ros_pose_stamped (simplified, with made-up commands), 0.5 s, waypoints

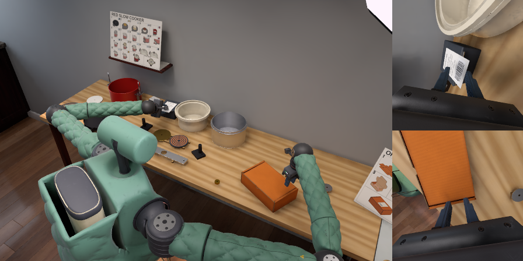R 742 -249 139, 1 14 -99, 100 -5 0, 29. L 622 703 94, 73 39 -56, -49 -27 -83, 37. Base. Camera -215 -872 1289, 45 65 -62, 81 -58 -2
right_pose: {position: {x: 0.7425, y: -0.2494, z: 0.1388}, orientation: {x: -0.723, y: -0.687, z: -0.050, w: 0.048}}
right_gripper: {position: 0.0286}
left_pose: {position: {x: 0.6220, y: 0.7031, z: 0.0936}, orientation: {x: -0.760, y: 0.450, z: -0.242, w: 0.403}}
left_gripper: {position: 0.0365}
base: {forward: 0.0000, left: 0.0000, turn_left: 0.000}

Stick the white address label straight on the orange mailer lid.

right_pose: {position: {x: 0.7426, y: -0.2492, z: 0.1388}, orientation: {x: -0.723, y: -0.687, z: -0.050, w: 0.048}}
left_pose: {position: {x: 0.6223, y: 0.7032, z: 0.0943}, orientation: {x: -0.760, y: 0.450, z: -0.242, w: 0.403}}
left_gripper: {position: 0.0000}
